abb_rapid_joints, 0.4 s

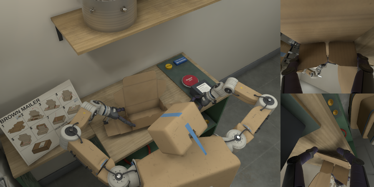R joints 107 70 -98 109 -56 19 -25, 436 -296 25, 27 54 -80, -93 35 -8, 52, tips 0 -34 146, 0 34 147. L joints 108 38 -113 84 -27 51 -7, 457 107 63, -14 -81 -56, 96 2 -27, 126, tips 0 83 141, 0 -79 143. Torso joints 329. Base. Camera -385 334 1269, 62 -22 -75, -32 -95 0
T_ROB_R: MoveAbsJ [107.4,70.4,-98.2,109.2,-56.3,18.8,-24.9], vmax, fine, tool0;
T_ROB_R: g_MoveTo 51.6;
T_ROB_R: Set_thumb [0.0,-34.2,145.6];
T_ROB_R: Set_index [0.0,34.0,147.0];
T_ROB_L: MoveAbsJ [108.1,38.3,-113.4,84.1,-26.7,50.6,-7.3], vmax, fine, tool0;
T_ROB_L: g_MoveTo 126.1;
T_ROB_L: Set_thumb [0.0,82.6,141.0];
T_ROB_L: Set_index [0.0,-78.5,143.2];
Set_torso [329.1];
Set_base [0.0,0.0,0.0];

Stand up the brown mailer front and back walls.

T_ROB_R: MoveAbsJ [109.0,70.5,-101.2,109.7,-54.5,18.4,-24.7], vmax, fine, tool0;
T_ROB_R: g_MoveTo 51.8;
T_ROB_R: Set_thumb [0.0,-33.5,145.6];
T_ROB_R: Set_index [0.0,34.1,146.9];
T_ROB_L: MoveAbsJ [107.5,37.4,-113.4,82.2,-27.1,52.6,-6.4], vmax, fine, tool0;
T_ROB_L: Set_thumb [0.0,56.6,150.0];
T_ROB_L: Set_index [0.0,-34.5,152.2];
Set_torso [328.2];
Set_base [0.0,0.2,0.0];
